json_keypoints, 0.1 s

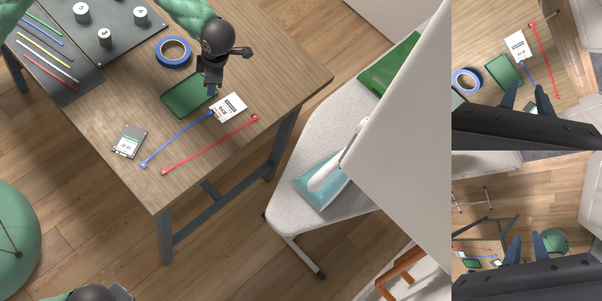R 823 172 287, -5 14 -99, 4 -99 -14, 24. L 529 762 189, 0 -1 -100, 67 -74 0, 35. Camera 1053 127 1438, -26 37 -89, 72 69 8
{"right": {"points": [829.2, 155.6, 405.3, 822.2, 194.1, 289.8, 824.1, 150.7, 283.5]}, "left": {"points": [529.5, 763.1, 309.4, 547.4, 741.8, 189.5, 510.6, 782.2, 189.3]}}

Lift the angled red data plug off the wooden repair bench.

{"right": {"points": [818.2, 178.3, 396.4, 806.7, 226.3, 284.8, 809.4, 183.7, 274.8]}, "left": {"points": [561.3, 797.3, 274.1, 584.4, 781.5, 154.3, 539.0, 811.8, 154.0]}}
